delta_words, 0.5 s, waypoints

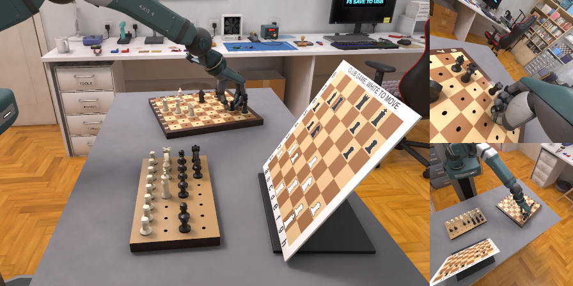R 51 386 1002, 0 100 0, 90 0 44, 13, tips 15 33 124, 24 63 125, 6 60 125. Camera 1274, 0 46 89, 100 0 0

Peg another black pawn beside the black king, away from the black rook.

R up 9 away 3 tipaway 0 open 3t500499500i499501501m500502501
